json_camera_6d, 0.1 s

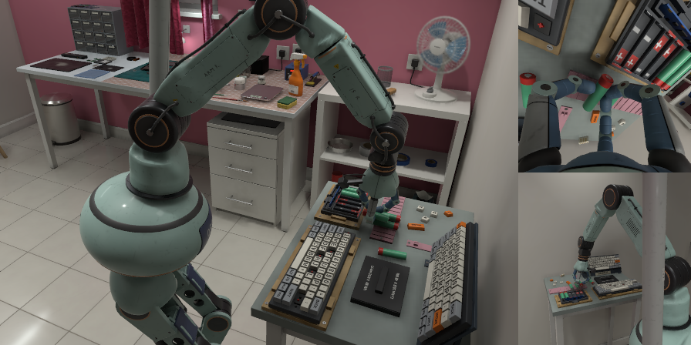R 293 106 1097, 3 77 64, 42 -59 69, 11, tips 0 -23 133, 6 6 134, -7 6 133. Base. Camera 675, 0 -87 -50
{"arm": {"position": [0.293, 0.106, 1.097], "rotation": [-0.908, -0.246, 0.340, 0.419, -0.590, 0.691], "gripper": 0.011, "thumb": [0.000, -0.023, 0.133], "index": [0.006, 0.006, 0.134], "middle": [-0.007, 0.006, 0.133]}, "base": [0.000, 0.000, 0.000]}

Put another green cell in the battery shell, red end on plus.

{"arm": {"position": [0.275, 0.078, 1.132], "rotation": [-0.903, -0.304, 0.302, 0.428, -0.606, 0.670], "gripper": 0.000, "thumb": [0.000, -0.017, 0.130], "index": [0.002, 0.001, 0.129], "middle": [-0.003, 0.002, 0.129]}, "base": [0.000, 0.000, 0.000]}
